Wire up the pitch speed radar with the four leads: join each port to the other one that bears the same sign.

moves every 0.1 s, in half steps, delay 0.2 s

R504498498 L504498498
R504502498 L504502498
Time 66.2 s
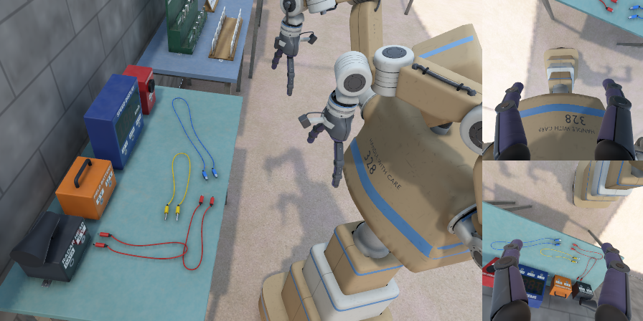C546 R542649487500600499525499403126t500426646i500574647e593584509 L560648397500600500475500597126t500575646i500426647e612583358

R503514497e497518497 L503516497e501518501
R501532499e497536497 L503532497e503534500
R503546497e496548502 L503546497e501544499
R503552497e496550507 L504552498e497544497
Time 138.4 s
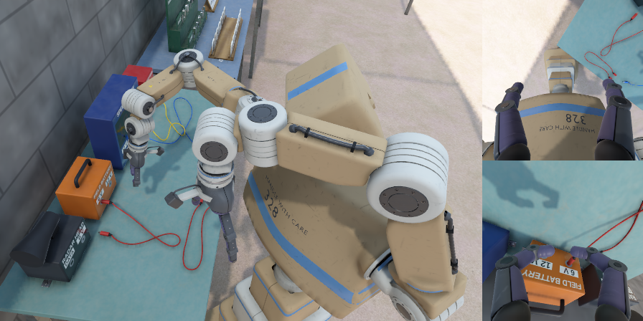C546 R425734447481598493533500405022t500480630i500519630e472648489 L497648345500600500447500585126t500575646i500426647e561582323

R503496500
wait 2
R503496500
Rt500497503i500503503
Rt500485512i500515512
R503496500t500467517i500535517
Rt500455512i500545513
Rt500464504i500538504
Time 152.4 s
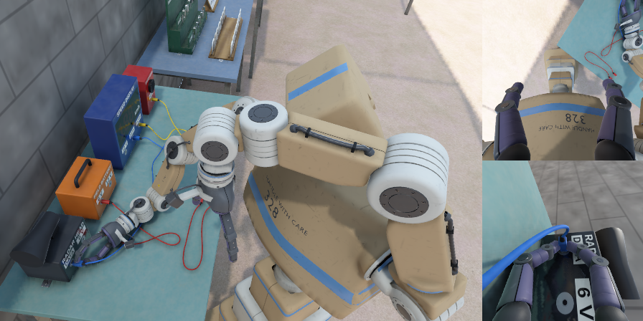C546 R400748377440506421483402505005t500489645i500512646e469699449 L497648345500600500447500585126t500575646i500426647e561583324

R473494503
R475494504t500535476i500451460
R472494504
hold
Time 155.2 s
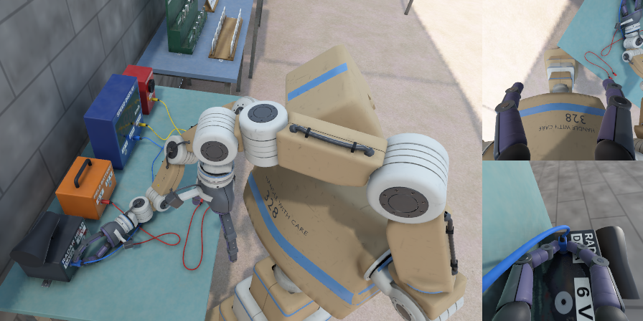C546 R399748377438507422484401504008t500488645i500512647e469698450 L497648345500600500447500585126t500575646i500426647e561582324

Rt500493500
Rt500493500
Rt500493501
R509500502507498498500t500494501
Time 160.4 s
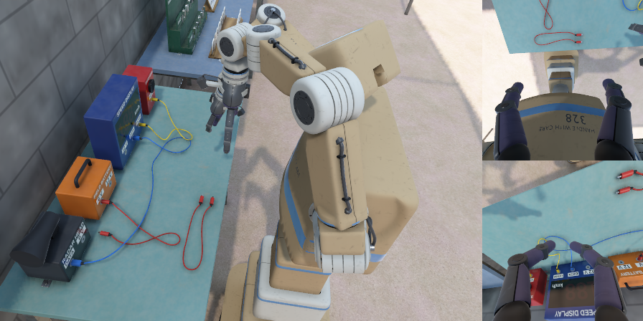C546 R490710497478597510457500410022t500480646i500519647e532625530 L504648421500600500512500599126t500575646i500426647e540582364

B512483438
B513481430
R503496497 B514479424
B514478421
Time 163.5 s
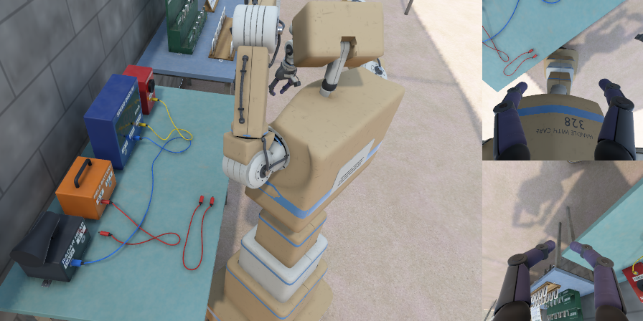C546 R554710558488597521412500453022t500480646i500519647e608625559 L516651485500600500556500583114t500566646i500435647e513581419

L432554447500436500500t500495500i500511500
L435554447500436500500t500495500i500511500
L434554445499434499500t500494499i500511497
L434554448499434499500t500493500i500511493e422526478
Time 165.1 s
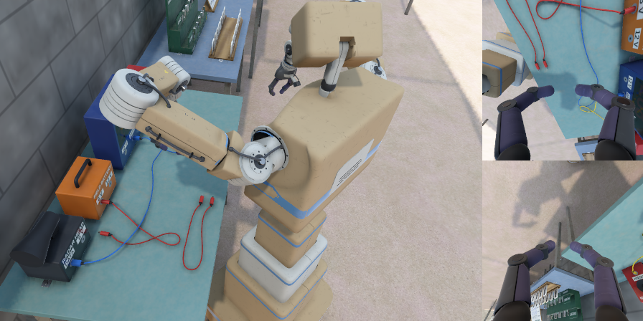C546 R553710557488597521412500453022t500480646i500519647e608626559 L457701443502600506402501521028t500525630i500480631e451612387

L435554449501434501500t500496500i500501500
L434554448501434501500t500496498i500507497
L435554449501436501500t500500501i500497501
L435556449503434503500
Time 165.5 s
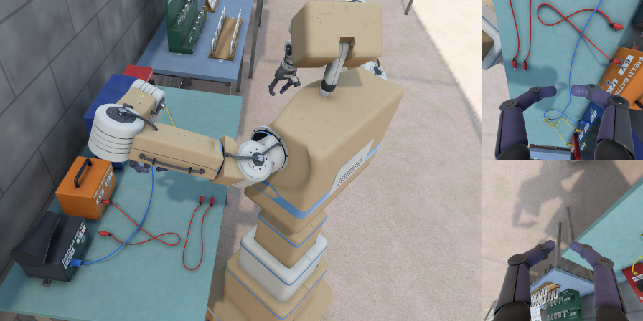C546 R553710557488597521412500453022t500480646i500519647e608626559 L445711434499600508402501480020t500520629i500483630e447621379

L435554452502436504500e493552472
L435554452500434503500
L437556451500434503500e495550485
L440558453502436504500e496548486
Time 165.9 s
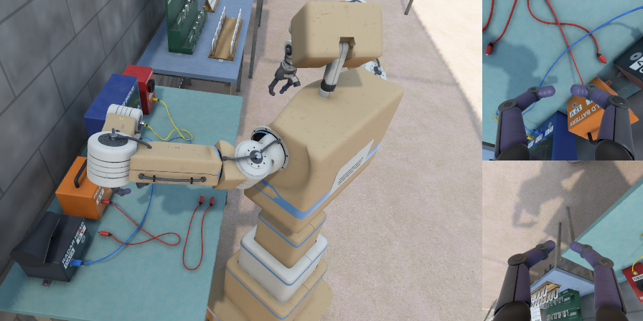C546 R553710557488597521412500453022t500480646i500519647e608626559 L429725422495600507426501433022t500520630i500481630e445634370

L441562455502436504500e497548492
L444568457500440503500e493546505
L452570464500448503500
L459566471502460504500
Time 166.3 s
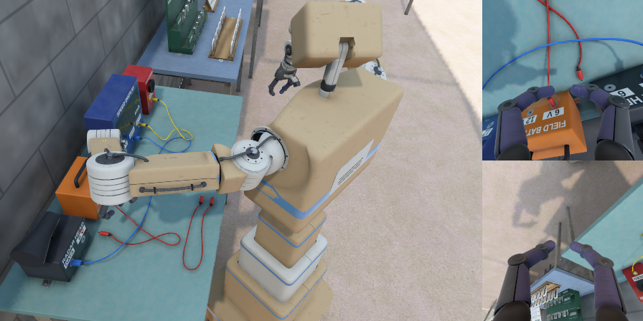C546 R553710557488597521412500453022t500480646i500519647e608626559 L417737414491600504459500409023t500520630i500481630e444642367

L468562476502472504500
L479546484501486501500
L487530491
L496512496
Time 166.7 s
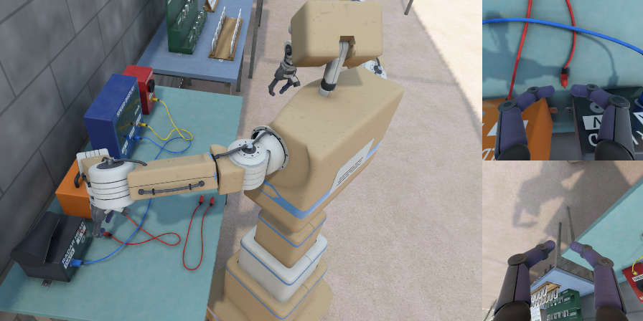C546 R553710557488597521412500453022t500480646i500519647e608625559 L409751407489599502485500401023t500520630i500481630e444649370

L501502499
hold
L503496500
hold
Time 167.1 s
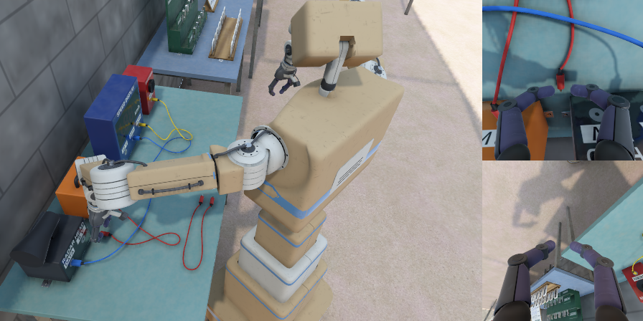C546 R553710557488597521412500453022t500480646i500519647e608625559 L407754406490599502485500401023t500520630i500481630e443652371

hold
L504494501
L504492501
hold
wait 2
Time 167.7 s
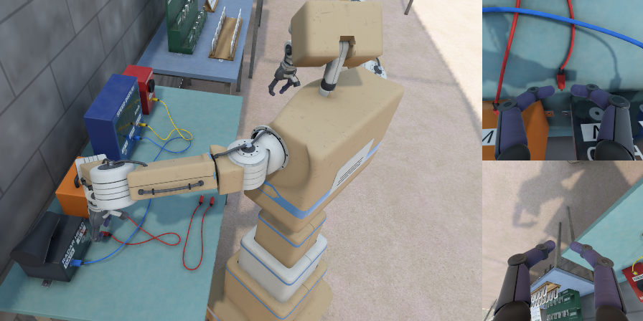C546 R553710557488597521412500453022t500480646i500519647e608625559 L407754407489599502485500401023t500520630i500481630e443652371

L504504501
L507514504499500501500
L507522504
L504522501
L503522500
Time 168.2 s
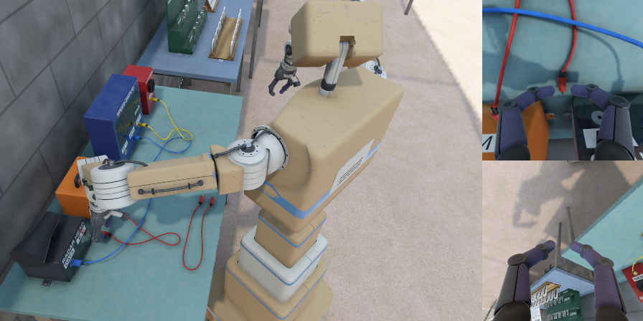C546 R553710557488597521412500453022t500480646i500519647e608625559 L408756407489599502485500401023t500520630i500481630e443652372

L503518500
L503514500
L501506499
hold
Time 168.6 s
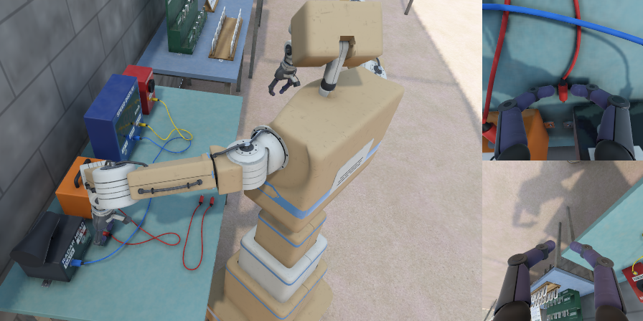C546 R553710557488597521412500453022t500480646i500519647e608625559 L408761407489599501485500401023t500520630i500481630e443655374

hold
Lt500495501i500504501
hold
Li500504501
Lt500497501i500504501
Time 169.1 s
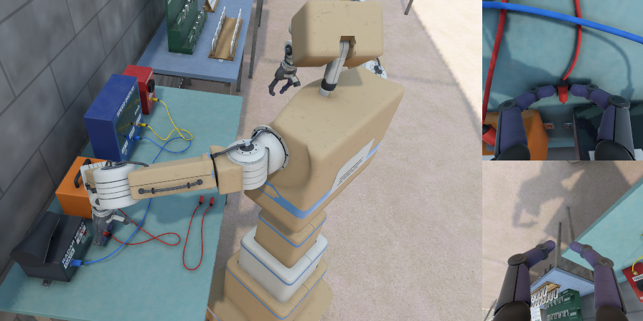C546 R553710557488597521412500453022t500480646i500519647e608625559 L408761407489599502485500401020t500518629i500482630e443656374

Li500504500
Lt500501500i500500501
Lt500495496i500512493
Lt500486490i500523483
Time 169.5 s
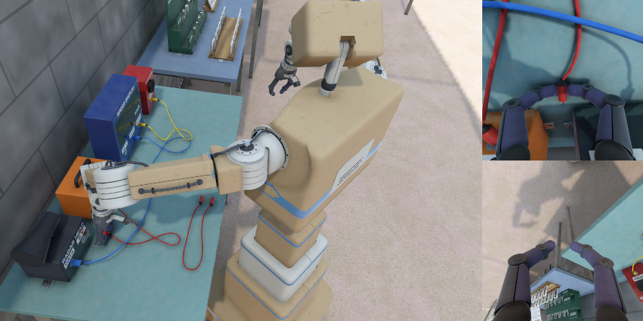C546 R553710557488597521412500453022t500480646i500519647e608625559 L408761407489599502485500401011t500514630i500486630e443656374

Lt500480485i500530475
L503490500t500481487i500528478
L503478500t500480487i500529479
L503458500
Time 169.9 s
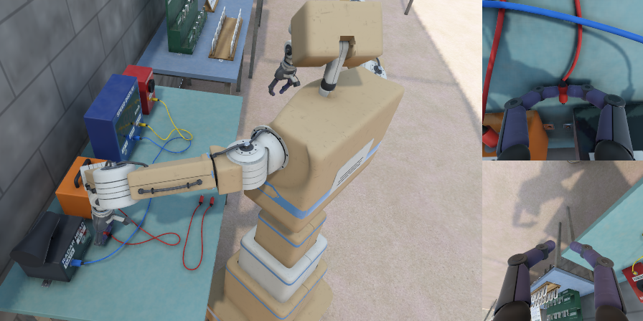C546 R553710557488597521412500453022t500480646i500519647e608625559 L408762407489599501485500401007t500513628i500489628e443656374

L503442500i500529478
L503446500t500481486i500530476e500470492
L503462500
L503478500
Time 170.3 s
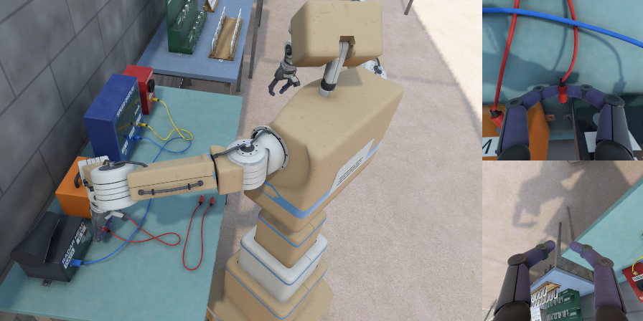C546 R553710557488597521412500453022t500480646i500519647e608625559 L408755407489599502485500401007t500512628i500489629e443652371

hold
hold
hold
hold
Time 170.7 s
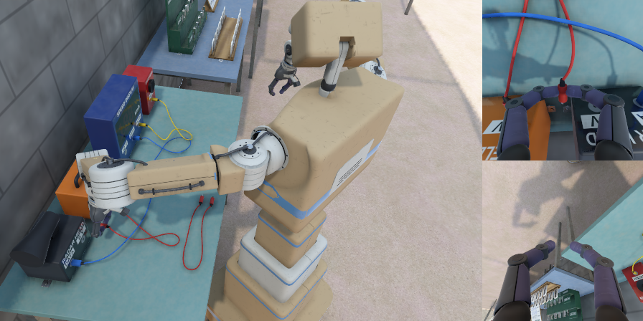C546 R553710557488597521412500453022t500480646i500519647e608625559 L408750407489599502485500401006t500512628i500489629e444649370

L500498479500498500500
L498500458500496500500
L499502448500494497500
L499502453
L499500459500496500500
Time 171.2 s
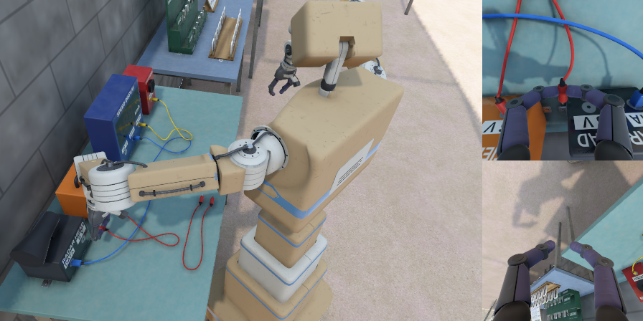C546 R553710557488597521412500453022t500480646i500519647e608625559 L408750403489599501486500401006t500512628i500489629e444649367

L500500467500496500500
L502498480
hold
hold
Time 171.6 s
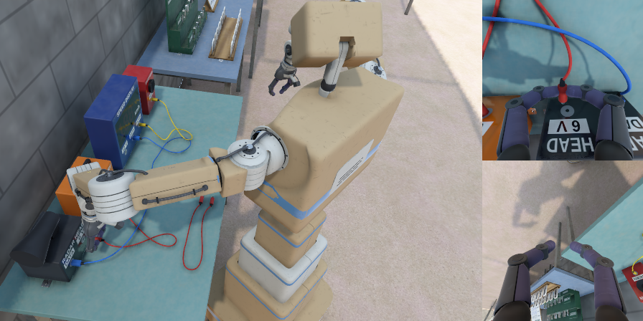C546 R553710557488597521412500453022t500480646i500519647e608625559 L407751395490599501489500401006t500512628i500489629e446650362

L503496500
L500496500
L492496500
L483496504
L480496504499502501500
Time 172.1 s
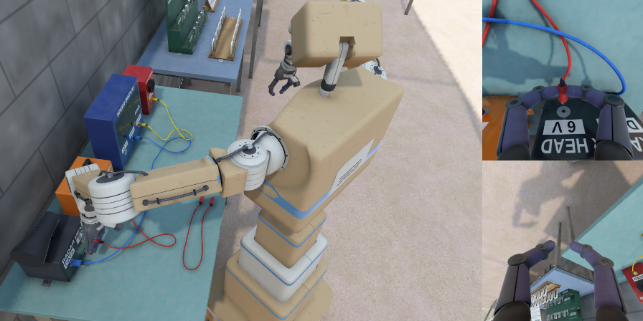C546 R553710557488597521412500453022t500480646i500519647e608625559 L407751394490600501490500401006t500512628i500489629e446650362

L482496502
L486496501500500503500
L489494501500500506500
L487494502502500510500
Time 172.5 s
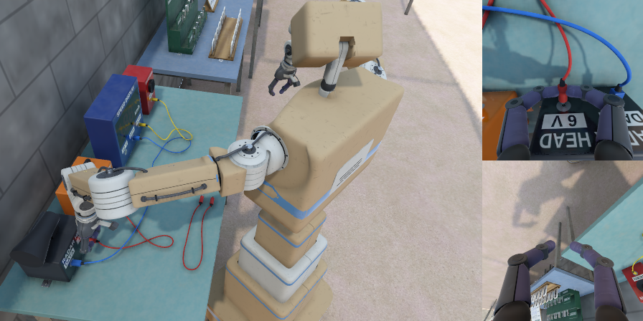C546 R553710557488597521412500453022t500480646i500519647e608625559 L403751394490600501489500401006t500512628i500489629e445650365

L486492504502500513500
L483492504502498513500
L480492504502498513500
L478492504502500510500
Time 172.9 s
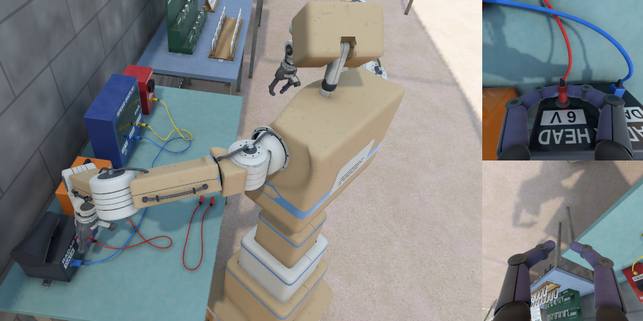C546 R554710557488597521412500453022t500480646i500519647e608625559 L401751394485599501489499401006t500512628i500489629e446650364

L475492504502500507500
hold
L482492502
hold
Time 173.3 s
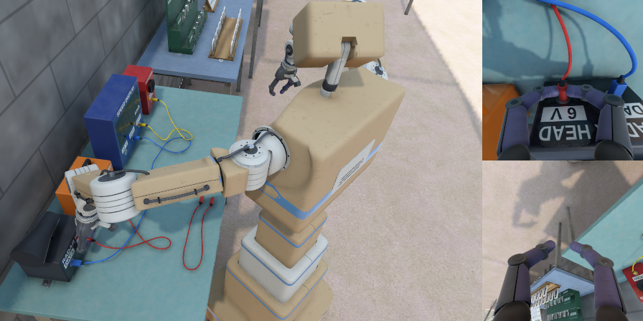C546 R554710557488597521412500453022t500480646i500519647e608625559 L400751394480598501489499401006t500512628i500489629e446651363

hold
L492492500
L500492500
L504494501
L506494500
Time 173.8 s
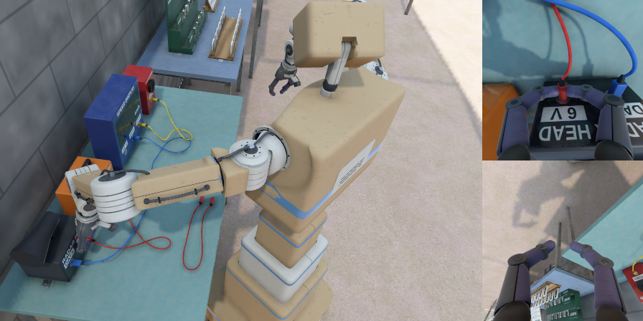C546 R554710558488597521412500453022t500480646i500519647e608625559 L400751394479598501489499401006t500512628i500489629e446651362

L506494500
L506494500
hold
hold
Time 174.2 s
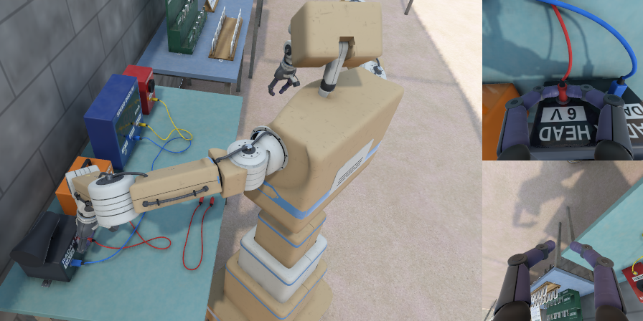C546 R553710557488597521412500453022t500480646i500519647e608625559 L400751395479598502489499401006t500512628i500489629e446650361

Lt500490493i500518489
Lt500500499i500501500
L506494500t500502500i500499500
Lt500503500i500497500
Lt500506501i500494500
Lt500507501i500493500
Lt500504501i500495500
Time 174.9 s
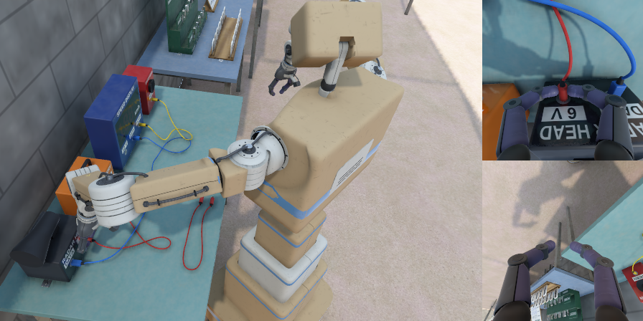C546 R553710557488597521412500453022t500480646i500519647e608625559 L400750395479598502489500401012t500515629i500486630e447650361

Lt500501500i500498500
L503490500t500499500
L506480500
L510466498
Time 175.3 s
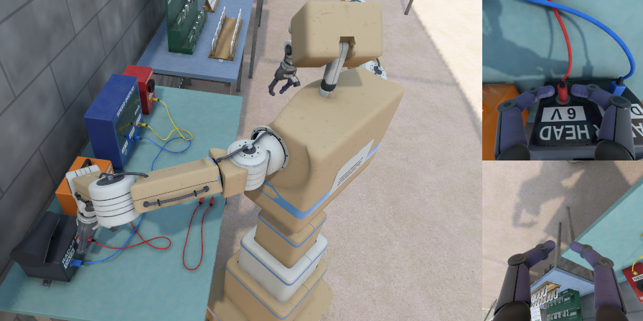C546 R553710557488597521412500453022t500480646i500519647e608625559 L401750394479598502489500401024t500521630i500480630e447650360

L514452499
L531446507500508500500
L563448522500522497500
L590462538500536497500
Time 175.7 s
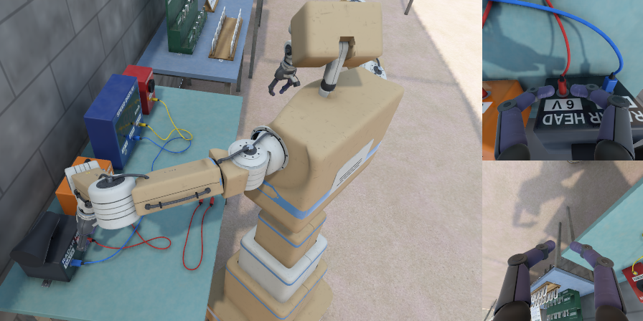C546 R553710557488597521412500453022t500480646i500519647e608625559 L402744394479598502489500401023t500520630i500480630e448648357

L600476556498550496500
L602488566498560496500
L601494573497564494500
L601498573497564494500t500512501i500488500
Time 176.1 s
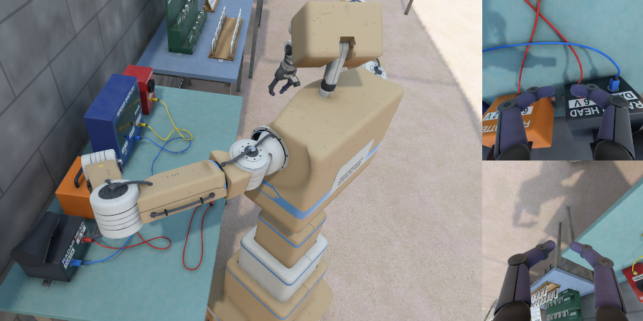C546 R553710557488597521412500453022t500480646i500519647e608625559 L417737402481598507466500406023t500520630i500480630e451647352

L601498573497564494500t500515503i500486503
L600496572498564496500e476490568
L600498572498562496500t500505501
L598500573498564496500
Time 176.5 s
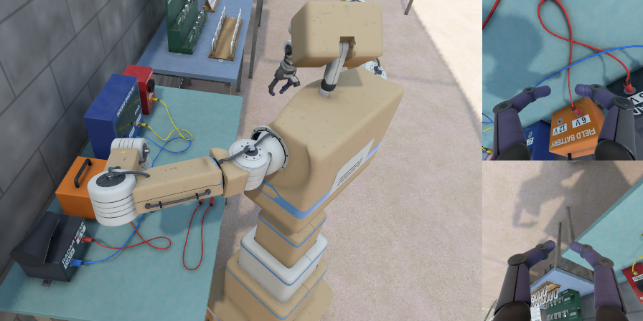C546 R553710557488597521412500453022t500480646i500519647e608625559 L438736417487599511428499431041t500529631i500472631e447646360

L598504573497562497500i500499500
L595516570497562497500
L591530566497560497500e500518619
L581546557497554497500e508528610
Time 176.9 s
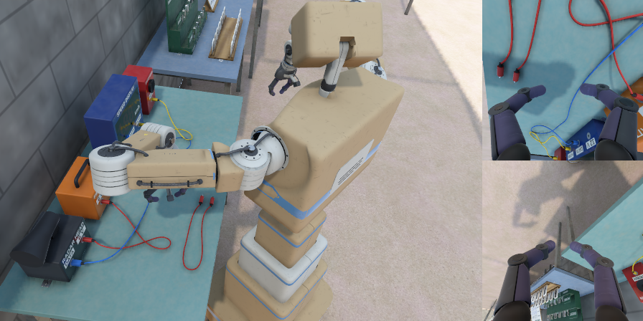C546 R553710557488597521412500453022t500480646i500519647e608625559 L461737434496599513403499475051t500534632i500467633e441646386

L569556546497544500500
L548554530500530500500
L529542518501518499500
L515526508501508499500
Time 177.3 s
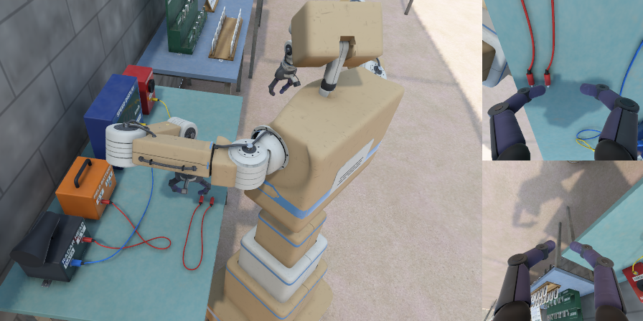C546 R553710558488597521412500453022t500480646i500519647e608625559 L475746445501599511400500508051t500534632i500466633e443651403

L506510500500502500500
hold
L501498499
hold
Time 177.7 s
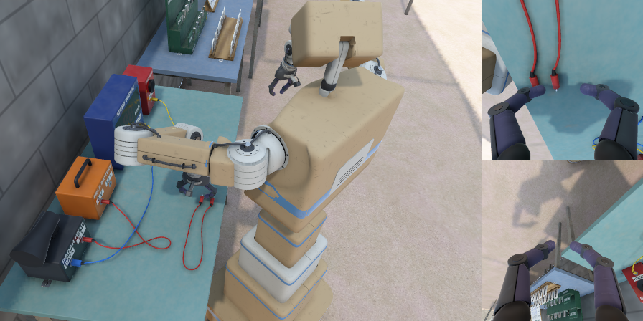C546 R553710557488597521412500453022t500480646i500519647e608625559 L479753447502599511401500516051t500534632i500466633e445656407

L501502499500498500500
L499508499500494500500
L497516497501492501500
L497520497501492501500
L499522499
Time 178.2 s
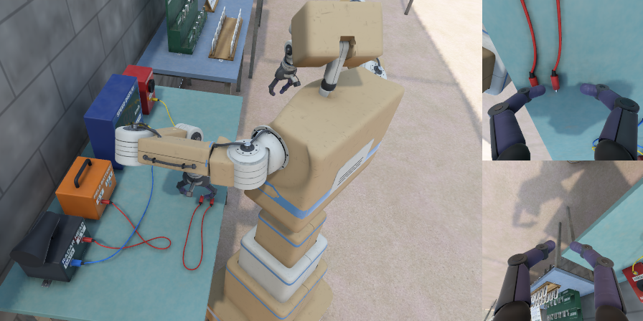C546 R553710557488597521412500453022t500480646i500519647e608625559 L479754448502599510401500515051t500534632i500466633e445657408

L501520499
L501516499
L500510497
L500504497501500499500t500488498i500512498
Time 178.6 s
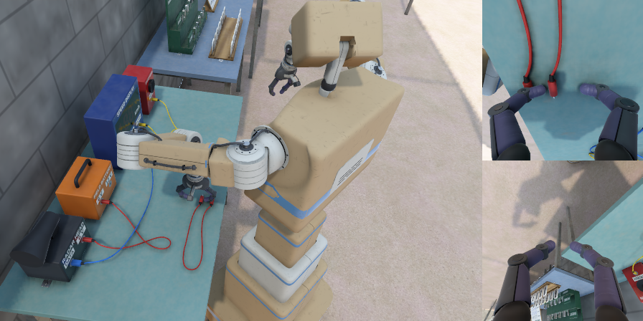C546 R553710557488597521412500453022t500480646i500519647e608625559 L479759448501599511401500511051t500534632i500466633e445661407

L501504499i500512498
L501504499
L503506497t500495499i500506499
L506506497t500498499i500502499
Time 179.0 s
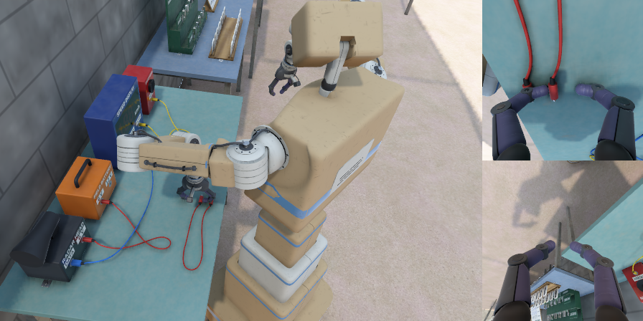C546 R553710557488597521412500453022t500480646i500519647e608625559 L479760448502599511401501511035t500525631i500474631e445662406

Lt500492496i500511494
L507502498t500485491i500522487
L507500498t500483490i500525484
L507500495t500506504i500492506
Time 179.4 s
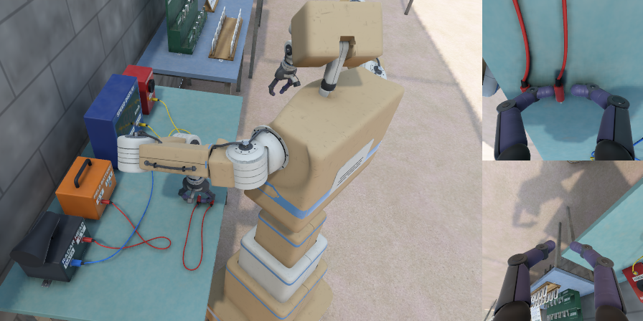C546 R553710557488597521412500453022t500480646i500519647e608625559 L479761448502599511401501511021t500519629i500482629e446663407

L506500497t500507505i500490507
Lt500509505i500488507
hold
hold
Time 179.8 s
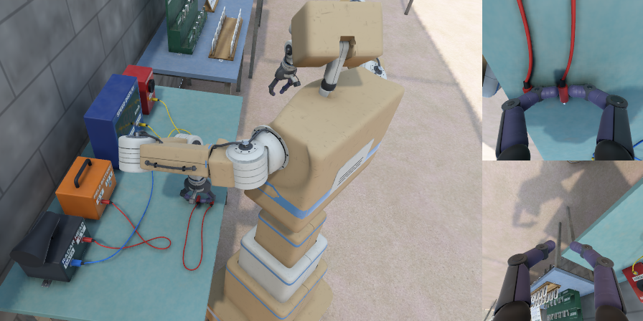C546 R553710557488597521412500453022t500480646i500519647e608625559 L481762447502599511401500511016t500517628i500485629e446663408

Li500494503
Lt500495501i500503501
Li500504501
Li500505500
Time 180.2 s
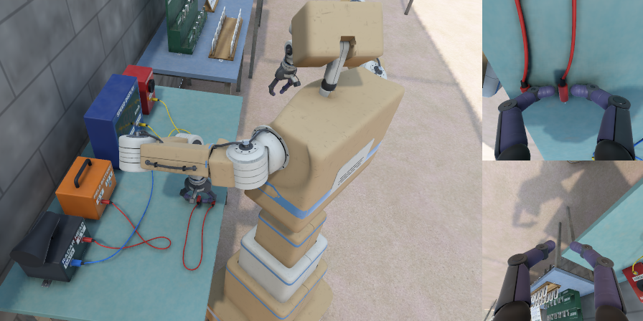C546 R553710557488597521412500453022t500480646i500519647e608625559 L481761447502599511401500511023t500520630i500481630e446663408

Lt500497500i500505500
Li500504500
Lt500498501i500504501
Lt500495497i500511494
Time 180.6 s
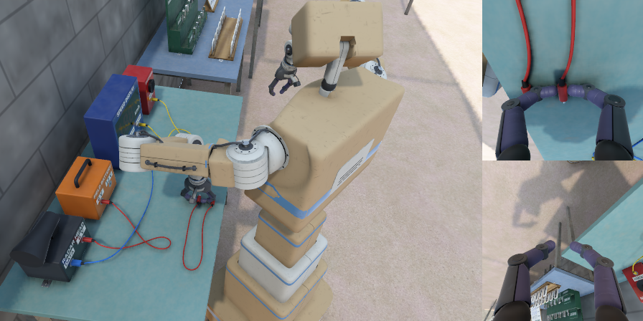C546 R553710557488597521412500453022t500480646i500519647e608625559 L481761448501599511401500511013t500515629i500486630e446663408

Lt500487491i500523484
Lt500481485i500529475
Li500528477
L501494499t500480486i500530477
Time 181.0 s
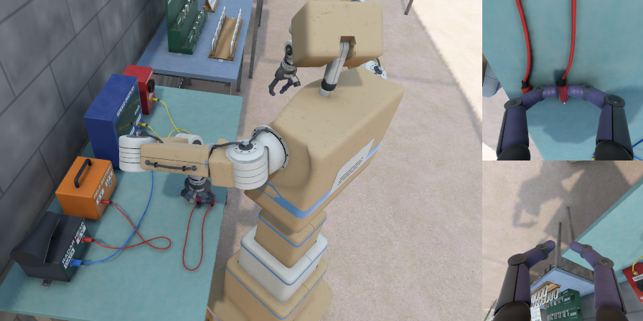C546 R553710557488597521412500453022t500480646i500519647e608625559 L481762448501599511401500511008t500513628i500489629e446663408

L501484499t500481487
L500468497
L500450497
L500446497
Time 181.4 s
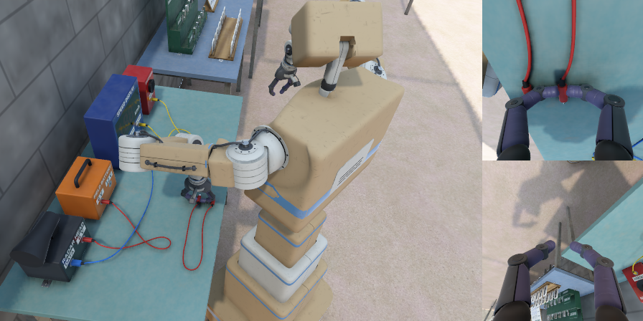C546 R553710557488597521412500453022t500480646i500519647e608625559 L481760447501599511401500511006t500512628i500489629e446661407

L501454499
L501472499
hold
hold
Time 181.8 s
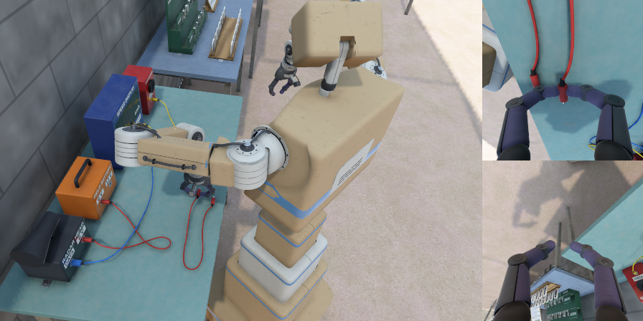C546 R553710557488597521412500453022t500480646i500519647e608625559 L480751447501599512401500511006t500512628i500489629e445656407

hold
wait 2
L503500497
hold
L500498497
